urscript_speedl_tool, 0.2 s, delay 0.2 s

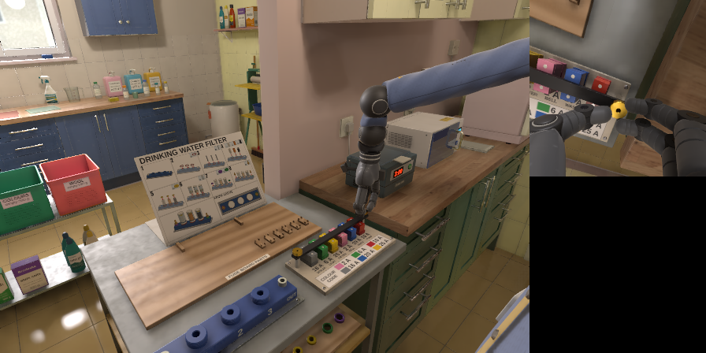R 306 537 892, 0 100 0, 55 0 84, 11, tips 0 -20 159, 15 19 161, -15 8 157. Base. Camera 596, -1 41 91, 100 4 0

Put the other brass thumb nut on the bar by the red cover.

speedl(in_tool([0.000, -0.002, 0.000, -0.02, 0.03, 1.79]), a=5)
rq_move(255)
set_thumb([0.000, 0.000, 0.000])
set_index([0.000, 0.000, 0.000])
set_middle([0.000, 0.000, 0.000])
set_base([0.000, 0.000, 0.00])
